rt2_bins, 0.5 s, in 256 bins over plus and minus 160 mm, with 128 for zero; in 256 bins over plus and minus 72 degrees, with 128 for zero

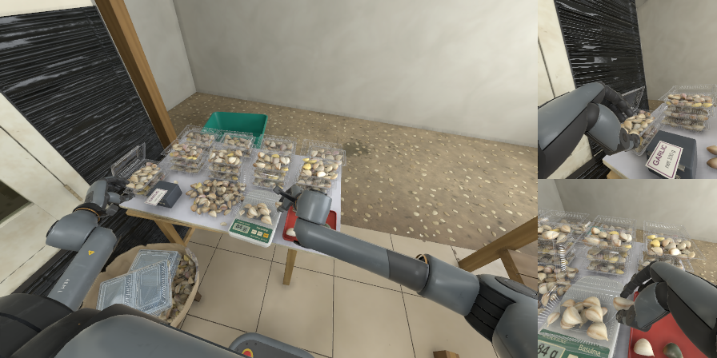R 537 91 105, 0 49 -87, 99 -15 -8, 10, tips 17 28 124, 25 64 125, 6 45 65, -13 42 58. L 424 613 146, 71 1 -71, -49 -71 -50, 32, tips 17 -22 124, 26 -70 125, 6 -71 125, -15 -71 121. Base. Head 16 46. Camera 128 22 660, 67 19 -72, 28 -96 0

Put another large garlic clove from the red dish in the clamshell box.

0 117 218 126 125 127 133 255 128 130 127 127 126 127 128 128 127 128 128 127 128 128 128 128 128 128 170 128 128 128 128 128 128 128 128 128 128 128 128 128 128 128 128 128
